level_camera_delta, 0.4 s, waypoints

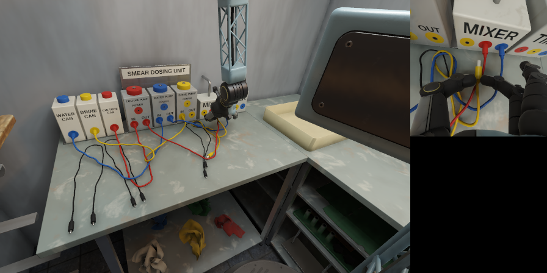R 93 472 874, -12 77 63, 90 -19 40, 7, tips 0 -17 158, 30 96 175, 0 13 161, -30 96 175. Camera 1332, 4 56 83, 100 -7 0

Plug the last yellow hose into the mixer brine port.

R466513512496497499493t500515490i500498501m500475483r500498501
